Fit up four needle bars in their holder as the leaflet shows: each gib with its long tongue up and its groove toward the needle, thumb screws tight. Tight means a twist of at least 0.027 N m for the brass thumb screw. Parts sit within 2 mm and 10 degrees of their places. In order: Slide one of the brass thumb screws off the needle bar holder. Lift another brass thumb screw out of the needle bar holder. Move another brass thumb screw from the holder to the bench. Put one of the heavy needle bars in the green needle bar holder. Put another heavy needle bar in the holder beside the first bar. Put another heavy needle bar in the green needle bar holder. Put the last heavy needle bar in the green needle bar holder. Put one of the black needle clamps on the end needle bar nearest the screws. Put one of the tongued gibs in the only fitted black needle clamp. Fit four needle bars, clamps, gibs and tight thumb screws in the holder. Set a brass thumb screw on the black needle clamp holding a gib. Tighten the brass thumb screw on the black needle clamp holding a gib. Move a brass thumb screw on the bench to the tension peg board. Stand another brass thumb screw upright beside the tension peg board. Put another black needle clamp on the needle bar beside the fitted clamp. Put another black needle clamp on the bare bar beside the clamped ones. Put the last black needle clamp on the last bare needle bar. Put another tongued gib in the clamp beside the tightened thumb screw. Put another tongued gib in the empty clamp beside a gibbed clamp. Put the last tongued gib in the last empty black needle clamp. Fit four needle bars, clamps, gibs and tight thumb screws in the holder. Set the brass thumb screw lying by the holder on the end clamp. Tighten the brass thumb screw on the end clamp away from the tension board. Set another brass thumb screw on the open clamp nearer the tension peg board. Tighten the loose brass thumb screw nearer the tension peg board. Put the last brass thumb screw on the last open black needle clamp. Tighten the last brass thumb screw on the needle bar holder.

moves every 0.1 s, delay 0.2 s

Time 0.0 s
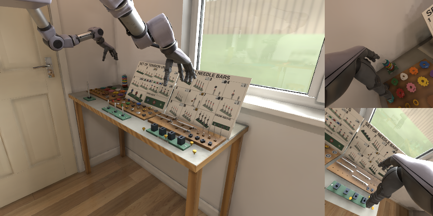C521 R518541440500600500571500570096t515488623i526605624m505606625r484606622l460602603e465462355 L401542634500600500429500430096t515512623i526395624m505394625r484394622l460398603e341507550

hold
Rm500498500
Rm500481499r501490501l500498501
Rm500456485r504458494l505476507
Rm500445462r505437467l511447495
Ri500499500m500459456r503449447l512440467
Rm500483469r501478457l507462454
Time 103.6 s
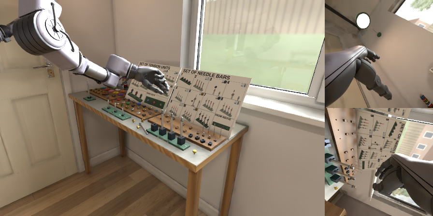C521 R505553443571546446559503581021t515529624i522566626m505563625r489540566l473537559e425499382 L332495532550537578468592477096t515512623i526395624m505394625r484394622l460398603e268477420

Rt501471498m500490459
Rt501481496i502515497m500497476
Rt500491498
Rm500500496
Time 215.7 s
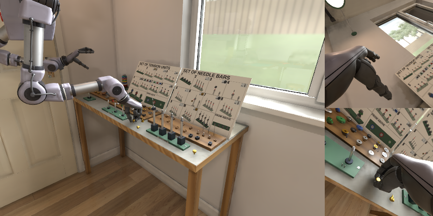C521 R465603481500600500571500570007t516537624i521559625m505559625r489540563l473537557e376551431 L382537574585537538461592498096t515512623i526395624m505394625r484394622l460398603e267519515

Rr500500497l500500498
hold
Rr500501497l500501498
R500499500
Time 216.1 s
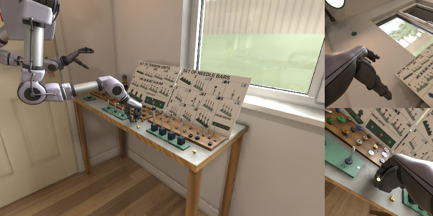C521 R465603481500600500571500570007t515537624i521559625m505559625r489540560l473537554e376551431 L382537574585537538461592498096t515512623i526395624m505394625r484394622l460398603e267519515

R500497500
R501493497500500499500t501508498m500495498r500501499l500501499
R503489491499499495500r500501499
R507485482497496490500i500496499r500501499l500501499
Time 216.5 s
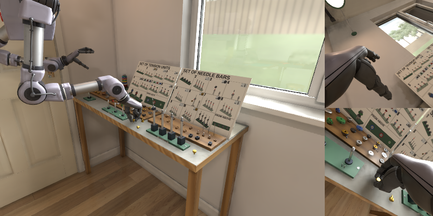C521 R466603481500600500571500570007t515537624i521559625m505559625r488541557l473538553e376551431 L382537574585537538461592498096t515512623i526395624m505394625r484394622l460398603e267519515

R512481472494493484500r500501499l500501499
R516478463491490477500t500507497i500497499m500496498
R518477457489486472500t500506498l500501499
R516478457487482471500
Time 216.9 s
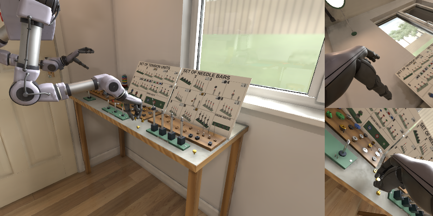C521 R470596472518598494565493575007t515537624i521559625m505559625r488542556l472540551e374550424 L382537575585537538461592498096t515512623i526395624m505394625r484394622l460398603e267519515

R514480460485478472500t500507498
R509483467485475474500t500509497
R505486472485472476500i500497499m500495498
R502490477486471478500t501509497
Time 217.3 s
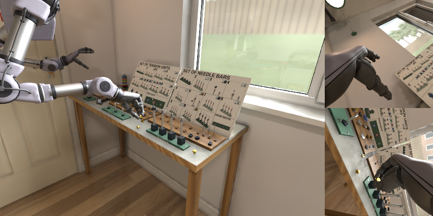C521 R477586454557581487537489592007t515536624i521558625m505559625r488543556l472540551e374541399 L382537574585537538461592498096t515512623i526395624m505394625r484394622l460398603e267519515

R501495481486470479500i500496499
R499499486489472482500t501509497
R496500491492475486500m500494498
R493501493494478490500
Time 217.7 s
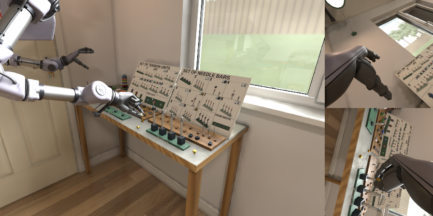C521 R479581446582557502494504600007t515537624i521558625m505560625r488543556l472540551e382524376 L382537574585537538461592498096t515512623i526395624m505394625r484394622l460398603e267519515

R492502494495479491500
R491501494495479491500
R489501493495474490500
R487501492496469489500t500508498i500497499m500495498
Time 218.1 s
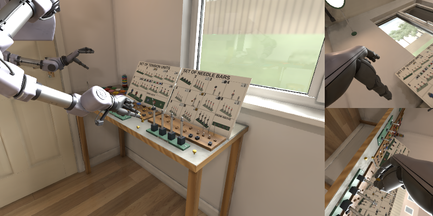C521 R476581444585545526464516592007t515537624i521558625m505559625r488543556l472540551e391513367 L382537574585537538461592498096t515512623i526395624m505394625r484394622l460398603e267519515

R492500490499468487500
R501499491502471485500t500507498
R514497496506476483500
R524495501507482482500t500506498i500498499m500496498
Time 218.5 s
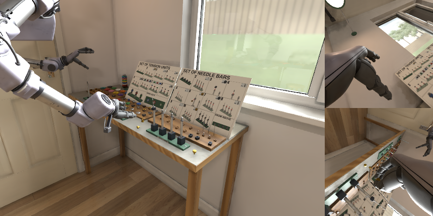C521 R471581442574532558433529569007t515537624i521558625m505559625r488543556l472540551e401505362 L382537574585537538461592498096t515512623i526395624m505394625r484394622l460398603e267519515

R529495506503490479500
R530495509497495476500t500505498i500499500r500500501l500500501
R524497510487499472500t500506498i500498500
R517498509479500470500t501508498m500495498
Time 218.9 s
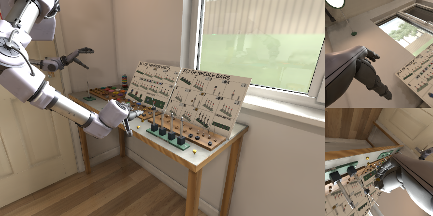C521 R481578443565509575430546555007t515536624i521558624m505560625r488543556l472540551e406513367 L382537574585537538461592498096t515512623i526395624m505394625r484394622l460398603e267519515

R510499507475501471500i500497499
R506499505476501474500r500500499l500500499
R503498504482501480500t500507498
R502499502488500487500t500506498m500496498
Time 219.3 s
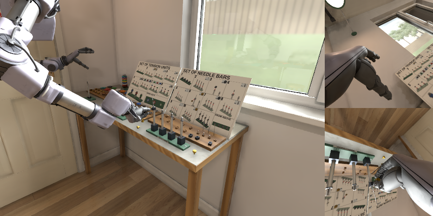C521 R488577446567504574457584534007t515537624i521558625m505559625r488543557l472540552e408511366 L382537574585537538461592498096t515512623i526395624m505394625r484394622l460398603e267519515

R501499501494500494500t500505498i500498499
Rr500500501l500500501
R500500500
Rt500508497i500497499m500495498
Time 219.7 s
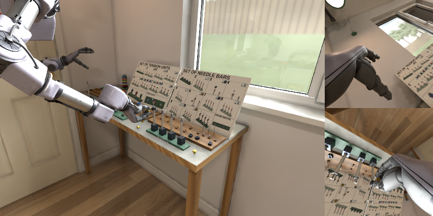C521 R488577447568505573472594520007t515536624i521558625m505559625r488543556l472540551e408510365 L382537574585537538461592498096t515512623i526395624m505394625r484394622l460398603e267519515

Rt500510497
Ri500496499m500494498r500500499
Rl500500499
hold
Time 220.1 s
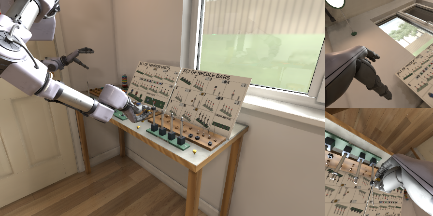C521 R488577447568505573472594520007t515537624i521558625m505559625r488543557l472540552e408510365 L382537574585537538461592498096t515512623i526395624m505394625r484394622l460398603e267519515

hold
R500501499
Rt500508498i500497499
hold
Rt500507498m500495498
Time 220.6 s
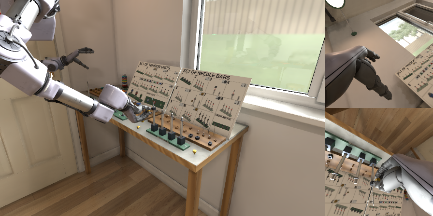C521 R488577447568505573471594520007t515537624i521558625m505559625r488543556l472540551e408510365 L382537574585537538461592498096t515512623i526395624m505394625r484394622l460398603e267519515

Ri500498500
R500500501500501500500t500506498m500496498
R501499503500502499500t500505498r500500501l500500501
R503499504500502499500i500499499
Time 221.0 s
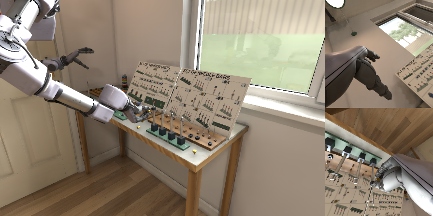C521 R488577447568505573471594520007t515537624i521558625m505559625r488543556l472540551e408510365 L382537574585537538461592498096t515512623i526395624m505394625r484394622l460398603e267519515

R504500504t500504499m500497498r500499502l500499502
R503500503m500496499
R501500501t501508498i500497499m500495498
Rt501510497m500494498r500501499l500500499
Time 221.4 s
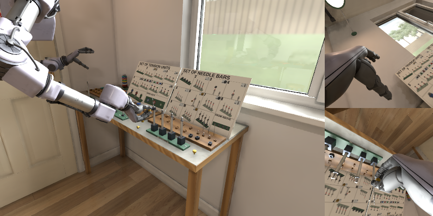C521 R490577448570504572473594521008t515536624i521558625m505560625r488542557l472540552e408511366 L382537574585537538461592498096t515512623i526395624m505394625r484394622l460398603e267519515

Rt501509497
Rl500501499
R501500501t500507498r500500499l500501499
hold
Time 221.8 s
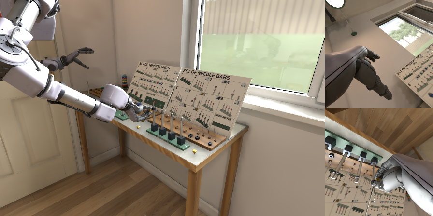C521 R490577448570504572473594521007t515537624i521558625m505560625r488543557l472540552e408512366 L382537574585537538461592498096t515512623i526395624m505394625r484394622l460398603e267519515

R502500502
R502500502t500507498m500495498
R502499502
Rt500506498i500498500
